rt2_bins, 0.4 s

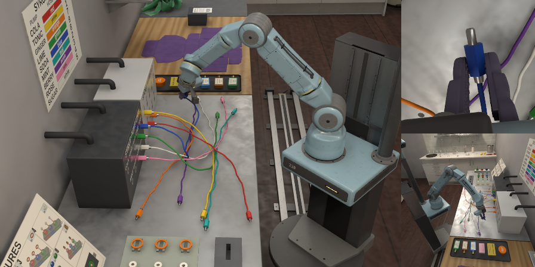R 286 -573 90, -2 -42 -91, -100 5 0, 15. Base. Camera 1356 788 1128, -53 -62 -58, -74 67 -3

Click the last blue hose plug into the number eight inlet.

0 149 140 126 128 129 186 255 128 128 128
